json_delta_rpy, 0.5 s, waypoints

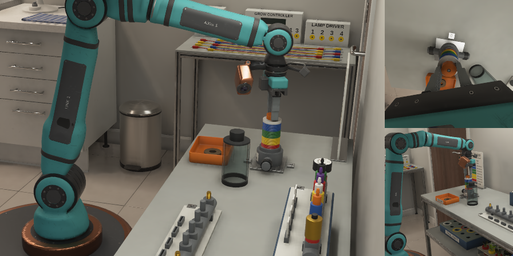R 687 202 163, 0 0 -100, 52 -85 0, 35. Camera 1161 -1556 767, -36 87 -34, 92 39 2

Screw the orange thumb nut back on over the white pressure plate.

{"arm": {"position": {"x": 0.2, "y": 0.0, "z": 1.0}, "rotation": {"roll": 0.0, "pitch": 0.0, "yaw": -1.0}, "grip": 0.42}}
